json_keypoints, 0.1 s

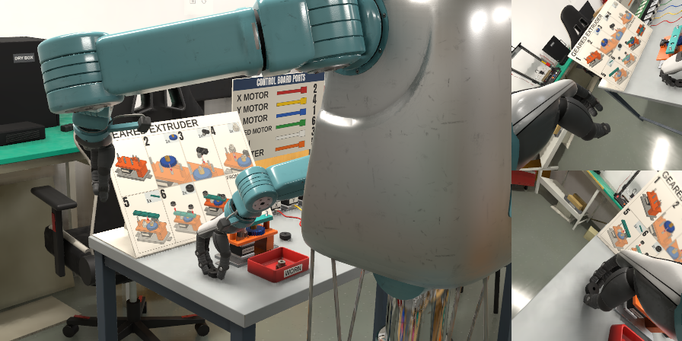R 458 33 16, 0 0 -100, 100 -1 0, 23, tips 15 26 124, 21 63 126, 4 63 125. L 536 241 212, 0 0 -100, -86 51 0, 27, tips 16 -25 125, 21 -68 125, 4 -67 125. Base. Camera -515 912 581, 67 -69 -26, -71 -70 2
{"right": {"points": [457.6, 33.3, 136.1, 436.4, 33.7, 16.1, 479.0, 33.1, 16.2], "thumb": [14.8, 25.6, 124.3], "index": [21.3, 63.4, 125.8], "middle": [4.2, 63.0, 125.4]}, "left": {"points": [535.4, 241.1, 331.6, 515.4, 253.5, 211.6, 555.9, 229.3, 211.6], "thumb": [15.6, -25.4, 124.5], "index": [21.3, -67.9, 125.2], "middle": [4.2, -67.3, 124.8]}, "base": [0.0, 0.0, 0.000]}

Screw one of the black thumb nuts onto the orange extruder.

{"right": {"points": [457.7, 33.2, 136.3, 445.0, 33.5, 16.3, 470.9, 33.2, 16.3], "thumb": [15.9, 40.2, 120.8], "index": [20.4, 54.9, 122.8], "middle": [4.1, 60.9, 123.5]}, "left": {"thumb": [15.2, -25.3, 124.8], "index": [21.3, -67.8, 125.1], "middle": [4.3, -66.8, 124.8]}}
